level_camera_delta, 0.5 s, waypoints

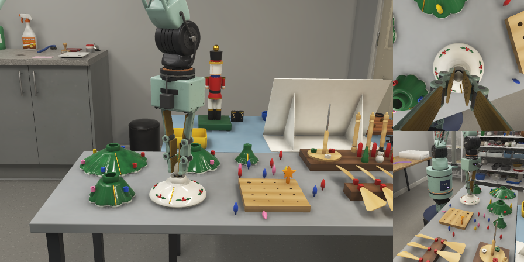R -46 417 1013, 0 100 0, 86 0 -50, 20. Base. Camera 513, 0 30 95, 100 -1 0

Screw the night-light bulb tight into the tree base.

R500503500500574500496 B500500500
